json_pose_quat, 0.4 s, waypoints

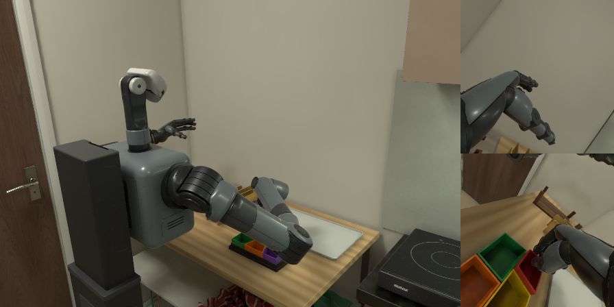R 475 -32 52, -1 8 -100, -10 99 8, 0, tips 16 41 123, 24 54 124, 6 52 124, -14 43 56. L 521 341 388, 49 -87 -8, -84 -44 -32, 96, tips 17 13 122, 29 -106 123, 6 -107 125, -18 -107 121. Base. Camera -517 -899 795, 69 66 -31, 68 -73 -3
{"right": {"position": [0.475, -0.032, 0.052], "rotation": [0.003, 0.052, -0.998, -0.042], "gripper": 0.000, "thumb": [0.016, 0.041, 0.123], "index": [0.024, 0.054, 0.124], "middle": [0.006, 0.052, 0.124], "ring": [-0.014, 0.043, 0.056]}, "left": {"position": [0.521, 0.341, 0.388], "rotation": [0.243, 0.567, -0.468, 0.633], "gripper": 0.096, "thumb": [0.017, 0.013, 0.122], "index": [0.029, -0.106, 0.123], "middle": [0.006, -0.107, 0.125], "ring": [-0.018, -0.107, 0.121]}, "base": [0.000, 0.000, 0.000]}

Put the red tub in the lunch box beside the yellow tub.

{"right": {"position": [0.475, -0.031, 0.043], "thumb": [0.021, 0.073, 0.106], "index": [0.022, 0.035, 0.115], "middle": [0.006, 0.036, 0.114], "ring": [-0.013, 0.043, 0.056]}, "left": {"position": [0.520, 0.341, 0.388]}}
